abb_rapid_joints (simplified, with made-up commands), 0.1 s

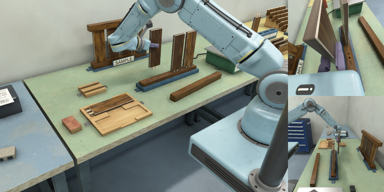R joints -23 55 -8 83 -92 102 -74, 629 0 180, -1 -96 -29, -100 1 0, 11. Torso joints 536. Base. Camera -206 688 592, 67 -51 -53, -59 -81 2
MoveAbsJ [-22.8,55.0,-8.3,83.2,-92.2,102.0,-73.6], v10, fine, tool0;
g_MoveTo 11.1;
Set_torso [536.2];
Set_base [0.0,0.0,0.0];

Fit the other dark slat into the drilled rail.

MoveAbsJ [-22.7,54.7,-8.2,83.8,-92.1,101.7,-73.2], v30, fine, tool0;
g_MoveTo 0.2;
Set_base [0.0,-0.1,0.0];
